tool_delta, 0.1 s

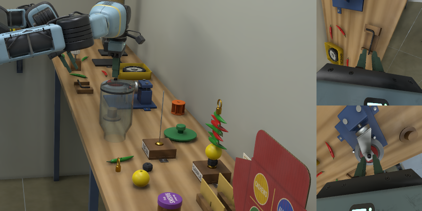R -110 531 1808, 0 100 1, -8 1 -100, 20. L -284 561 1934, 47 87 13, -84 49 -24, 17. Base. Camera 643, 3 33 94, 100 -8 0

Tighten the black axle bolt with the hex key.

R500500500500500500500 L499506505500500499500 B500500500
